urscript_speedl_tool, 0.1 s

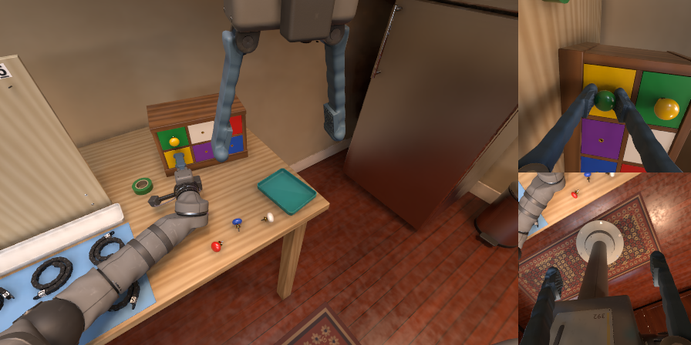R 24 175 238, 0 100 0, 96 0 27, 124. L -261 560 624, -36 12 93, 2 -99 14, 22. Camera 1430, 0 70 71, 100 0 0

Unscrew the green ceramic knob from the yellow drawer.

speedl(in_tool([0.000, 0.000, 0.000, 0.00, 0.00, 0.00]), a=5) # right
rq_move(0) # right
speedl(in_tool([0.000, 0.000, 0.000, 0.01, 0.01, -0.04]), a=5) # left
rq_move(184) # left
